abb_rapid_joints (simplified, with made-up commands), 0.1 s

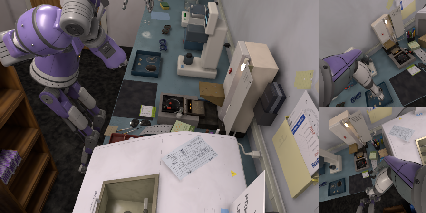R joints 35 113 12 76 -43 101 -131, 345 -418 447, -15 78 -61, 74 -32 -59, 26, tips 15 17 124, 16 73 125, 6 44 75, -10 40 66. L joints 158 21 -78 106 -77 102 -93, 355 -16 443, 0 0 -100, -100 0 0, 96, tips 15 12 123, 21 -106 124, 4 -106 125, -13 -107 122. Torso joints 470. Camera 504 -1070 869, 0 72 -70, 99 8 8
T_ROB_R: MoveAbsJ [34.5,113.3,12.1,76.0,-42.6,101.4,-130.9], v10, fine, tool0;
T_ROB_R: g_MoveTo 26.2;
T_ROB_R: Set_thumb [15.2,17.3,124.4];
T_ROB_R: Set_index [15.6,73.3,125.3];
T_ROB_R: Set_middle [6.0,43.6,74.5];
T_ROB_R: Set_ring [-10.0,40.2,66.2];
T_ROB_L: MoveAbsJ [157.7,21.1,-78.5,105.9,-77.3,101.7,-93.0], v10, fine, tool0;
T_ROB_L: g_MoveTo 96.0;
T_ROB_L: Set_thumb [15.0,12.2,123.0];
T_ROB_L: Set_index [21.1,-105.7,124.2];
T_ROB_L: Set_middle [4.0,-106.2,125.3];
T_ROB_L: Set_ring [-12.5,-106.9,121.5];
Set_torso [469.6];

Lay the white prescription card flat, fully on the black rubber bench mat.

T_ROB_R: MoveAbsJ [26.9,111.2,9.5,68.0,-32.5,103.8,-119.0], v400, fine, tool0;
T_ROB_R: g_MoveTo 17.6;
T_ROB_R: Set_thumb [15.2,25.3,124.4];
T_ROB_R: Set_index [15.6,69.3,125.3];
T_ROB_R: Set_middle [5.8,42.8,75.1];
T_ROB_R: Set_ring [-10.1,40.7,65.7];
